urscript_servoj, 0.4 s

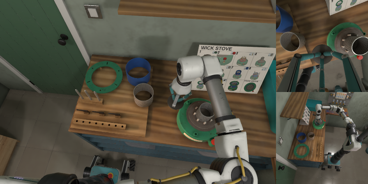R joints 78 75 -71 93 -93 97 -26, 479 -437 1084, 0 0 -100, -73 -68 0, 11, tips 0 -10 199, 11 6 199, -11 6 199. Torso joints 462. Base. Camera 109 -331 1893, 44 10 -89, 14 -99 -4
servoj([1.3573, 1.3119, -1.2339, 1.6168, -1.6225, 1.6974, -0.4590])
rq_move(239)
set_thumb([0.000, -0.010, 0.199])
set_index([0.011, 0.006, 0.199])
set_middle([-0.011, 0.006, 0.199])
set_torso([0.462])
set_base([0.000, 0.000, 0.0000])

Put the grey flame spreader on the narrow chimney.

servoj([1.3718, 1.4049, -1.1929, 1.3895, -1.6429, 1.7373, -0.7785])
rq_move(255)
set_thumb([0.000, -0.001, 0.196])
set_index([-0.003, -0.001, 0.194])
set_middle([0.002, -0.001, 0.193])
